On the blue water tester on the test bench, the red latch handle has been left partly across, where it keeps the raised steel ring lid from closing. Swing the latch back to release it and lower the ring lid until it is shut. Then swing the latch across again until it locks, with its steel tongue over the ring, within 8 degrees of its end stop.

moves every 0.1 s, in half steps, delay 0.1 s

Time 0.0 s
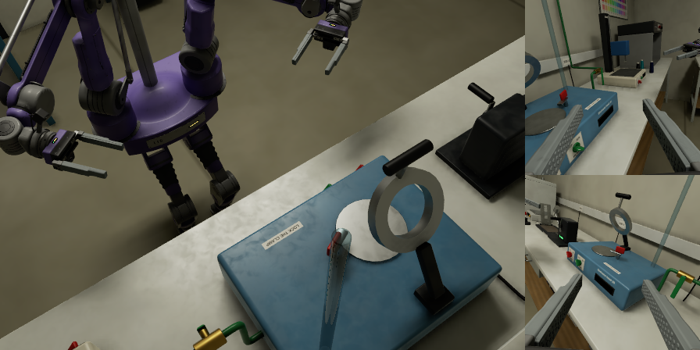C554 R403704412596515478480485403080e366673524 L518701477452510413412500548080e448675554

hold
R500494500 L500494500
R500478500e502482500 L500478500e500480498
R502460498e502462498 L500460498e502460498
R503450495e504452497 L501450496e501450496
R503452495500500500500e504454499 L503450495500500500500e501450496
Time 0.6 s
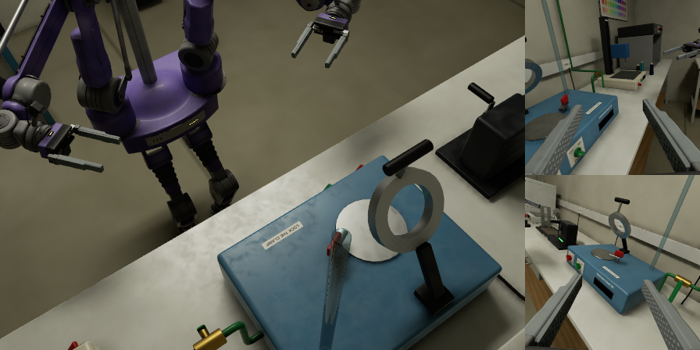C554 R403697411596515478480485403080e367669524 L518694476452510413412500548080e448671554

R500454500e506454497 L502454500e501450496
R498460502e506454497 L500460502e503450495
R500470500e505456495 L500470500e503450493
R500484500e505462493 L498486500e503458493
R498500502 L498502502
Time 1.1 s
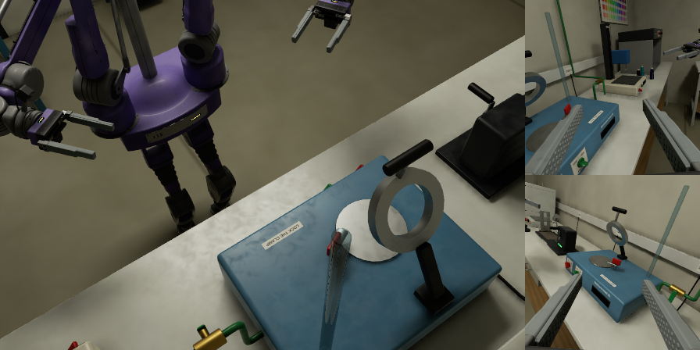C554 R404686411596514478480485403080e368657524 L518683476452509413412500548080e448657553

hold
hold
hold
hold
R522506486503500504500 L511496480499496494500
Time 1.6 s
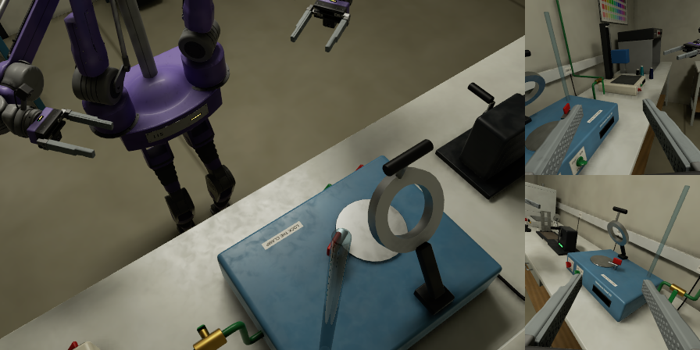C554 R403687412596515478480485403080e369654523 L517684477452510413412500548080e448655552

R539514481507500507500 L516494467497492484500
R558520473510498508500 L522490451493488473500
R579528465512500512484 L529486436490484465500
R600534456515500516500 L536486418490480457500
R611538452515502518469 L541486411489480451500
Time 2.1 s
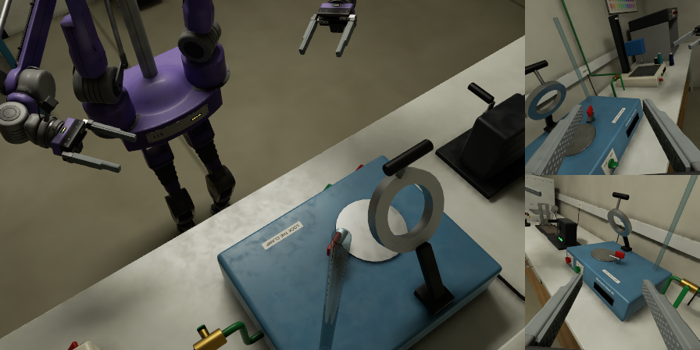C554 R419692405595525480482492402072e365654519 L523682464465514408410523538080e448655552

R613540453513502518500 L541484411489480451500
R612538455511504518481 L541482411489478451500
R612538453511506518500 L541480411489476449500
R613538453509506517482 L541480411491478449500
R615536453507508515500 L541478411491478449500
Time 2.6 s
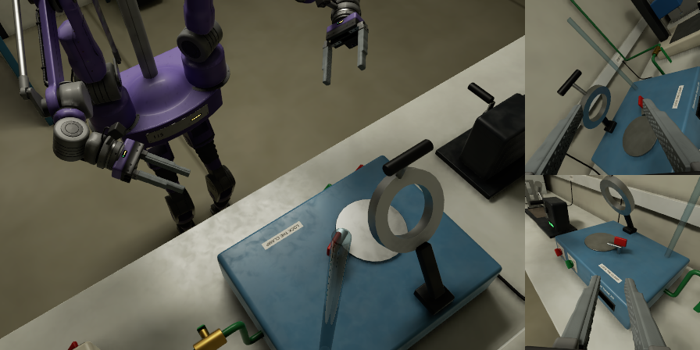C554 R453704391588544482479501402018e367655499 L536676437493516401430569516080e449655548

R615536453507508515482 L543476411493476450500
R613536453506510513500 L541474413495476450500
R613536453504510513500 L541474411497476450500
R613536453502512512500 L541474409499474451500
R612536455500512510500 L541474411502474453500
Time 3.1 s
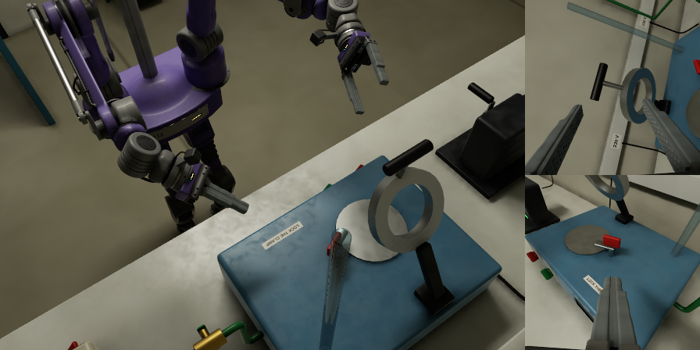C554 R482713380580555478472503404000e377660483 L546670415518510402463593503080e453657543

R601532462499510508500 L537478422505476459500
R583526467499510506500 L529484436506478464500
R559520475499508504500 L520488454506484475500
R538512485498506502500 L513492471505490483500
R519504494 L506496487
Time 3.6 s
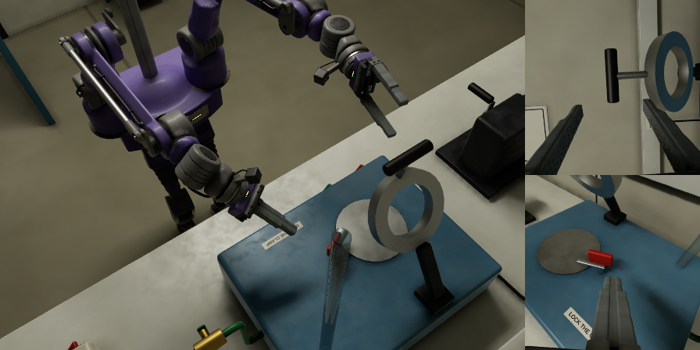C554 R505721370574560471463500407000e394673470 L554666397539506408496600504080e460663531

R506500499 L499498496500498498500
hold
hold
hold
R500500500
R508506499 L506500491500500500472
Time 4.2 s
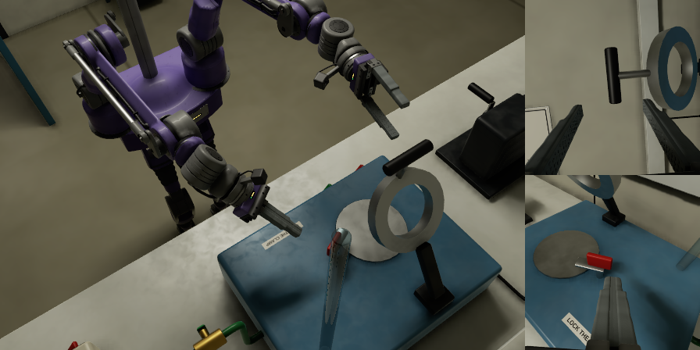C554 R506721370574560470463500407000e394673469 L554665396540505408497600504080e460663531

R521518494 L513502469
R534532488 L523506447
R544542484 L531508434
R544542486 L529508434500502500500
R537534489 L523506445
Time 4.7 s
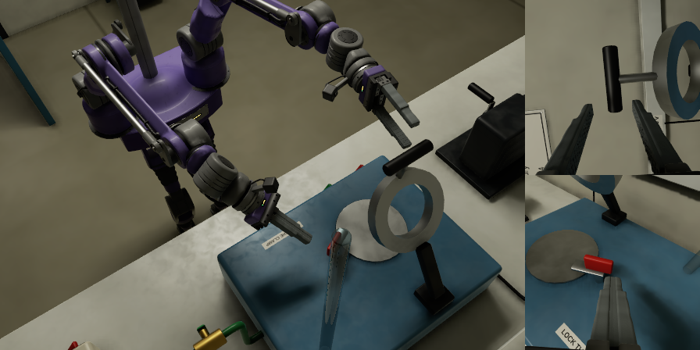C554 R514729368574560470463500407000e401681464 L560667384539505408497600505052e469673519

R525522491 L516502463
R515514495 L508500478
R511510494 L504500489498500500460
R510504490 L503500495498500500460
R512500490 L502500498500500500460
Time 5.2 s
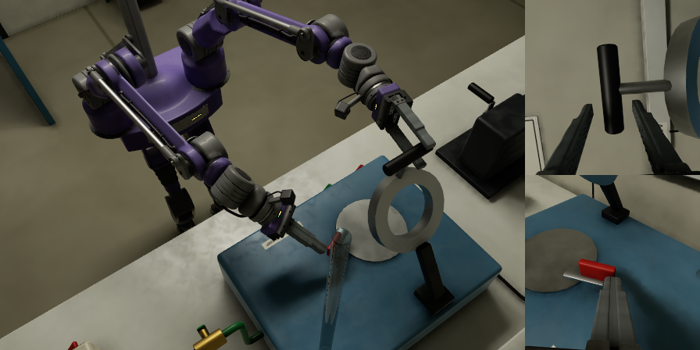C554 R519734366574560470463500407000e404686462 L563667377539505408497600504050e473680513

R514500487 L502500498500500500465
R514502489
R517502491500502500500
R517502493
R515500495
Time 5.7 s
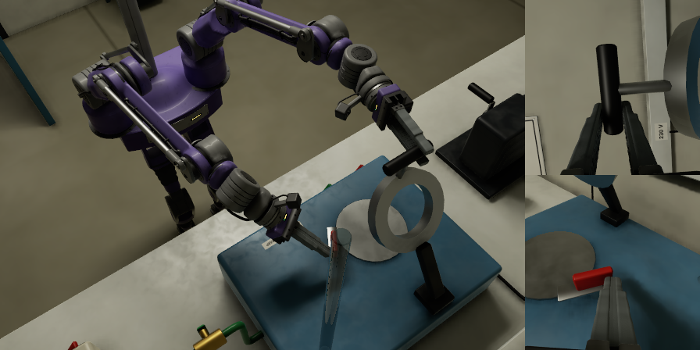C554 R522734364574561471463500407000e407691459 L563667376539505408497600504024e474680512

R513500496
R510502498
hold
hold
hold
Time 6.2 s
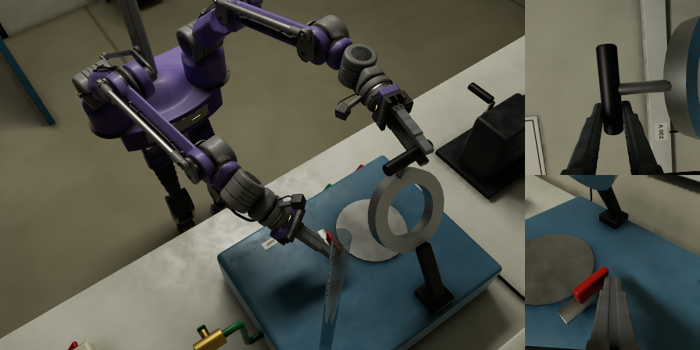C554 R524734363574561470462500407000e408692459 L563667376539505408497600504024e474680512

R500502500 L494508511502500502500
R494502503 L484518525505500503500
R489502508 L471536544507500505500
R486500513 L464552557512500508500
R486498515 L459566564514500510500
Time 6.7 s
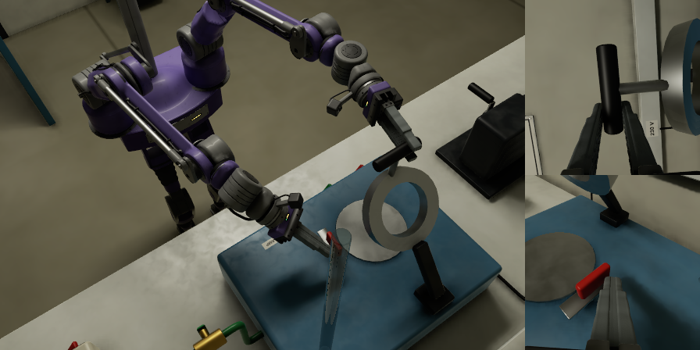C554 R522734364574560470462500407000e407690460 L558673383539509408495600508023e469673518

R488500514 L459578564516500511500
R493502516 L460588562519500513500
R495502517 L464592557519500513500
R499500514 L466598551517502513500
R500500510 L469600544516502511500
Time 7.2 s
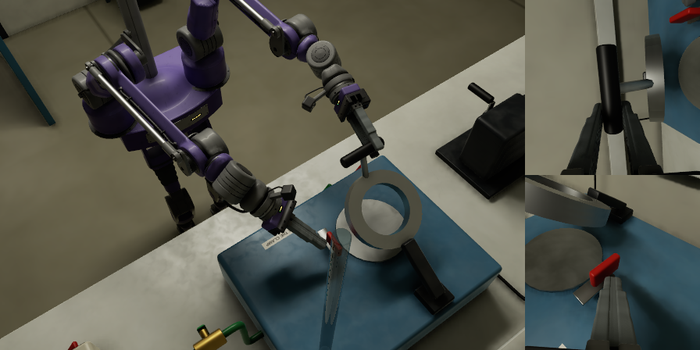C554 R519734369574560470462500407000e404684464 L547695401538525411486597521023e457661533

L475606539519500513500
L478606534519500513500
L482596526516500511500
R500500500 L487582519514502510500
L492562512510502508500
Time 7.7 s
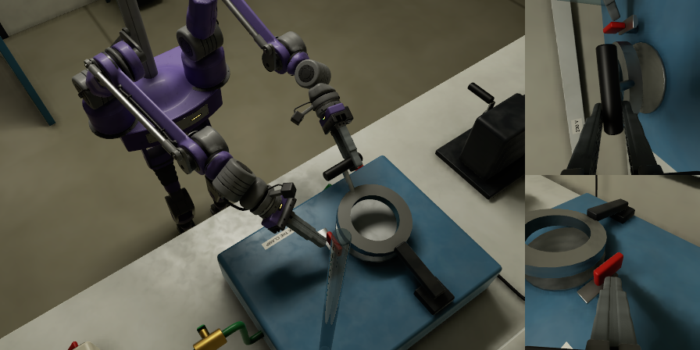C554 R519734370574560470462500407000e403682465 L541722411535539415478592533023e455660536

L495544507507500507500
L498530502507500505500
R502500500 L498522500507500505500
L500518500
L500514500503500504500
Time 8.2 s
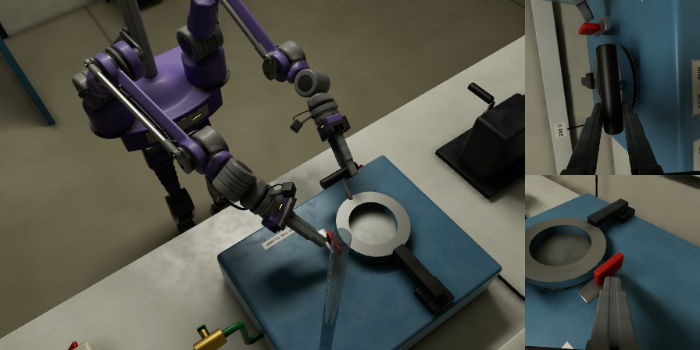C554 R519734370574560470462500407000e403682465 L540731412534544417476589538024e457661534

L500510500503500504500
L500510500
L500510500
L500508500
hold
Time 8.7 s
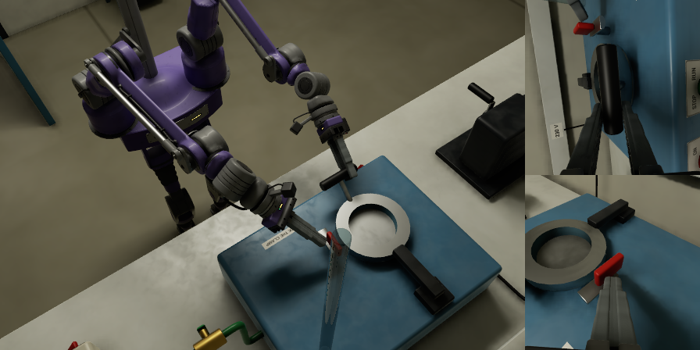C554 R519734370574560470462500407000e403682465 L539733413534545417475589538024e457661533

hold
hold
hold
R504500497
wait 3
R505500503
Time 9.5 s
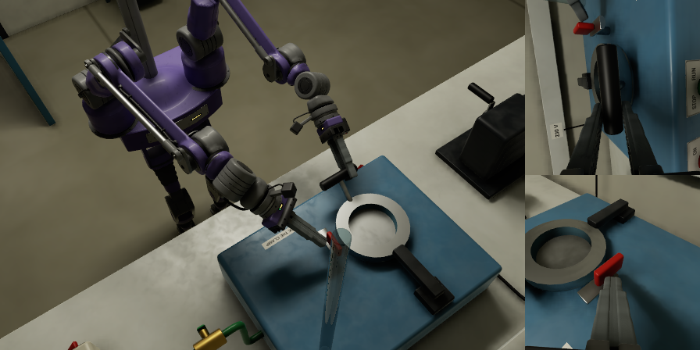C554 R520734370574560470462500407000e404683465 L539733413534545417475589538024e457661533

R509500506
R510500508
R513500514
R518500521
R523500526
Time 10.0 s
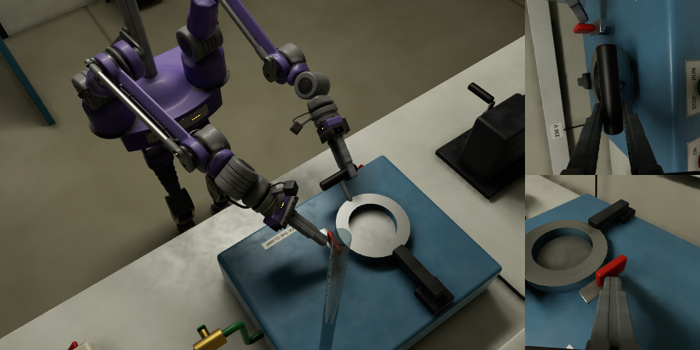C554 R521734372573560469461500408000e404682466 L539733413534545417475589538024e457661533

R527500528
R528500521
R527502515
R524502510
R523502504
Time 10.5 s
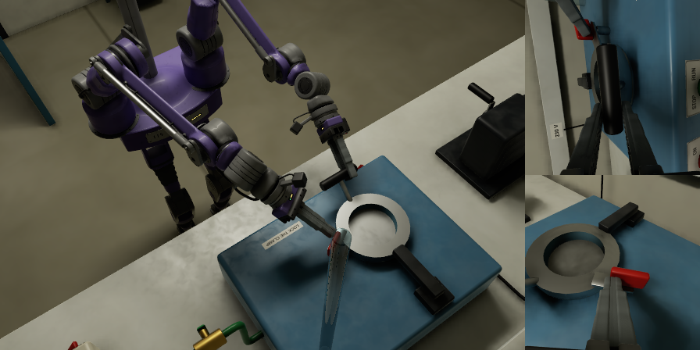C554 R525734376573561469462499408000e406682467 L539733413534545417475589538024e457661533

R525502502
R522502498
R515502495
hold
hold
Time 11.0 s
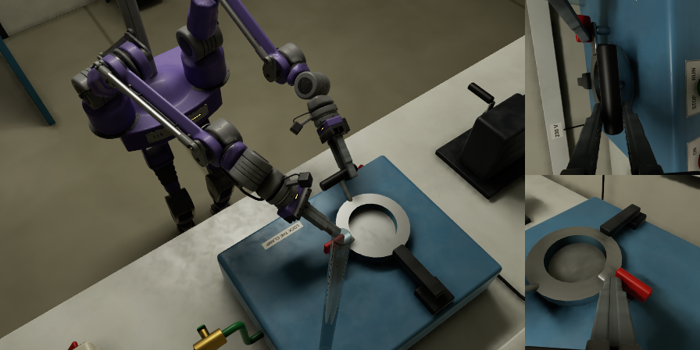C554 R528734376573561470462500408000e407685466 L539733413534545417475589538024e458661533

R502498502 L500508500502500502528
R495490505 L498506502
R479478508
R462468515500500498516 L499500504
R449460521 L494492513
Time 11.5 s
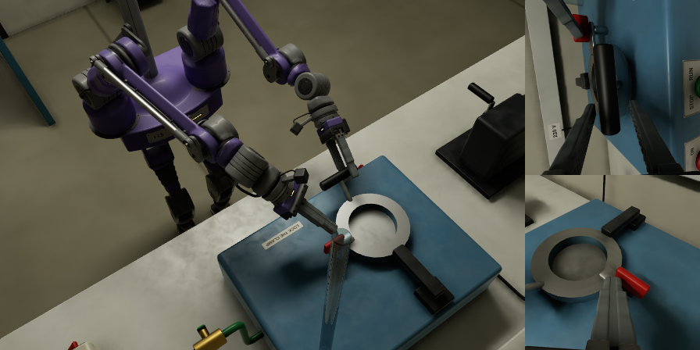C554 R525730377574561470462500407000e405682468 L539734413533546418474588539051e457661533

R447458522500500500538 L489486526
R451460521 L483476542
R453462519500500500535 L479468555
R460468515 L476466561
R470476514500500500520 L474468560
